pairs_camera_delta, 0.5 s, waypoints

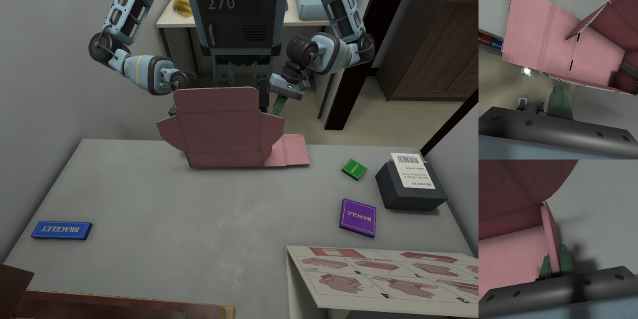R -153 -36 766, 4 94 34, -100 2 6, 9. L 122 -156 790, -31 80 52, -95 -21 -24, 0. Base. Camera 1390, -4 -60 -80

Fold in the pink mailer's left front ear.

R: position x=+0 y=+7 z=+8 rotation rx=+3.5 ry=+0.2 rz=-0.2 grip=-9 | L: position x=+1 y=+54 z=-7 rotation rx=+3.7 ry=-1.2 rz=+1.6 | base forward=+0 left=+0 turn_left=+0.0
